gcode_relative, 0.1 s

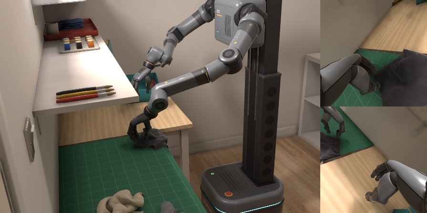R 588 -45 920, -2 -2 -100, 97 23 -2, 45, tips 17 16 123, 26 77 125, 6 78 125, -15 77 121. L 683 294 831, 0 -2 -100, -83 55 -1, 25, tips 16 -26 124, 25 -68 125, 6 -68 125, -14 -68 121. Base. Camera 970 1757 1581, -24 -90 -38, -96 28 -6

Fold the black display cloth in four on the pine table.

T1 G91 G1 X0.0 Y0.0 Z0.0 A0.0 B0.0 C0.0 S45.2
T2 G91 G1 X0.6 Y-0.3 Z-1.9 A0.2 B0.1 C0.0 S34.5
T2 M100 (thumb) 0.0 1.2 0.0
T2 M100 (index) 0.1 -1.5 0.3
T2 M100 (middle) 0.0 -0.9 0.0
T2 M100 (ring) -0.1 -1.2 0.0
